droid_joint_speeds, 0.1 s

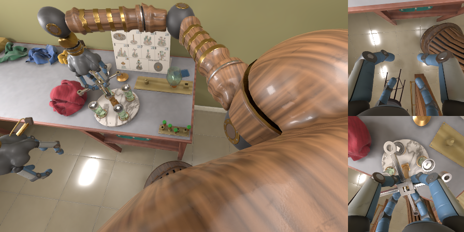R joints 19 88 -85 92 -93 95 41, 691 28 1094, 1 -1 -100, -85 -52 -1, 42, tips 0 -30 179, 31 -1 179, 0 31 178, -31 0 178. L joints 81 92 -95 137 -92 85 -34, 460 360 1049, 0 0 -100, 0 -100 0, 90, tips 0 55 179, 55 0 179, 0 -55 179, -55 0 179. Torso joints 383. Base. Camera 91 -33 1608, 39 -26 -88, -55 -83 0

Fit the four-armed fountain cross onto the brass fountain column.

[0.00, -0.02, -0.02, 0.01, -0.02, -0.02, 0.00, 0.86, 0.000, 0.000, 0.000, 0.000, 0.000, 0.000, 0.000, 0.000, 0.000, 0.000, 0.000, 0.000, 0.00, 0.00, 0.00, 0.00, 0.00, 0.00, 0.00, 0.54, 0.000, 0.000, 0.000, 0.000, 0.000, 0.000, 0.000, 0.000, 0.000, 0.000, 0.000, 0.000, 0.000, 0.000, 0.000, 0.00]
